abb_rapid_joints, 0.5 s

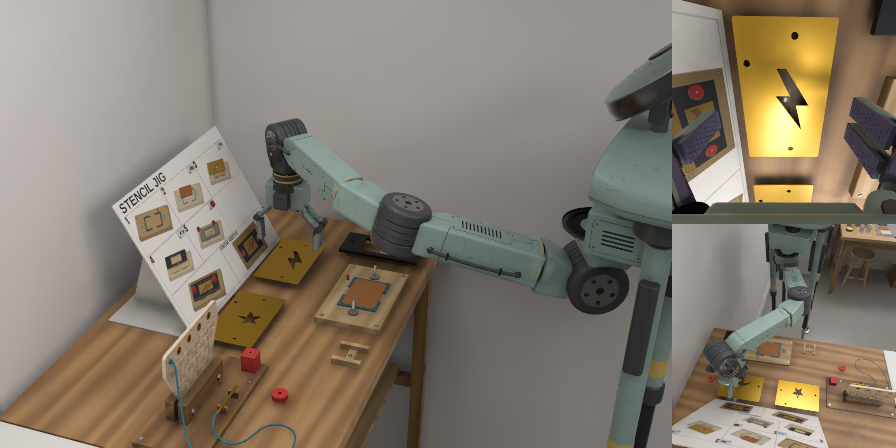R joints -32 104 91 59 77 97 51, 871 20 60, -1 0 -100, -98 -20 1, 119. Torso joints 569. Base. Camera -104 1495 1048, 44 -76 -47, -86 -51 1
MoveAbsJ [-32.0,104.2,90.7,58.7,76.9,97.2,51.1], vmax, fine, tool0;
g_MoveTo 119.3;
Set_torso [569.5];
Set_base [0.0,0.0,0.0];

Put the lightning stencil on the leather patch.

MoveAbsJ [-32.5,103.5,91.1,60.0,77.4,96.1,50.6], vmax, fine, tool0;
g_MoveTo 116.3;
Set_base [-0.2,-0.1,0.0];
